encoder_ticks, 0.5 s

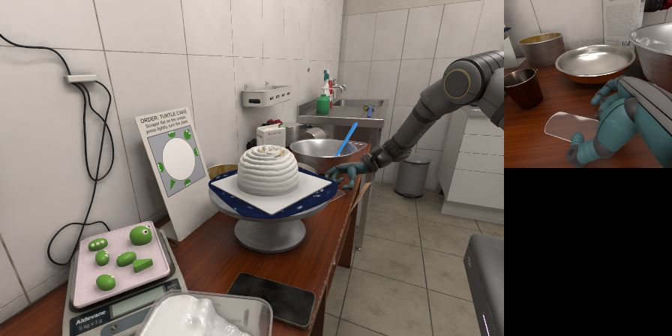R joints 40 50 -14 90 86 66 -68, 490 -241 828, 26 73 -63, 93 -35 -3, 31, tips 13 10 91, 13 69 91, 5 37 63. Torso joints 488. Base. Camera 328 528 1182, 48 -80 -35, -86 -50 -3
2507,2619,1887,3076,3024,2795,1275,31,13,10,91,13,69,91,5,37,63,488,0,0,2048

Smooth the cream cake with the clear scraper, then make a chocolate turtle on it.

2518,2666,1900,3062,3045,2783,1241,31,13,9,91,12,69,91,5,37,63,488,0,0,2048
